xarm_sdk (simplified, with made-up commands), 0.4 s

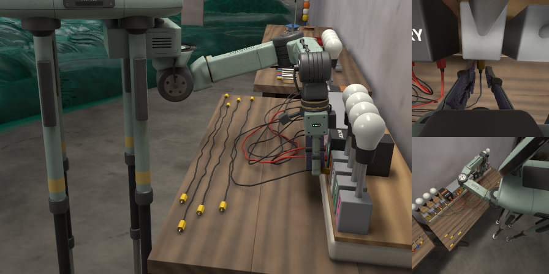R 487 -442 99, 11 -4 -99, -39 -92 0, 21. Base. Camera -55 -1389 588, 25 90 -37, 97 -26 2
arm.set_servo_cartesian([487.3, -441.6, 99.4, -179.8, -6.6, -22.8])
arm.set_gripper_position(152)
base.move(0.0, 0.0, 0.0)

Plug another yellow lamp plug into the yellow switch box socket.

arm.set_servo_cartesian([481.8, -440.8, 124.6, -179.8, -6.6, -23.7])
base.move(0.2, -0.1, 0.0)
